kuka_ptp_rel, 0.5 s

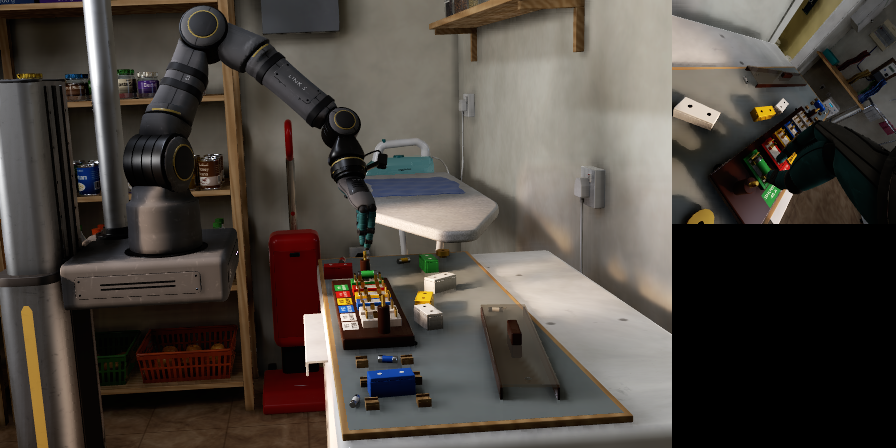R joints -64 27 -64 123 -13 40 93, 419 -53 108, -1 7 -100, 17 -98 -7, 6, tips 13 27 105, 13 53 105, 6 37 55. Torso joints 589. Base. Camera 303 -1425 399, 5 98 -18, 100 -6 -4

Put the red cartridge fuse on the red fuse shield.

PTP_REL {A1 -32.26, A2 -9.99, A3 -8.16, A4 3.98, A5 -14.96, A6 -0.94, A7 1.72}
GRIP(6.3)
SET_thumb({thumb_x 0.0, thumb_y -0.9, thumb_z 0.0})
SET_middle({middle_x 0.0, middle_y -0.2, middle_z 4.9})
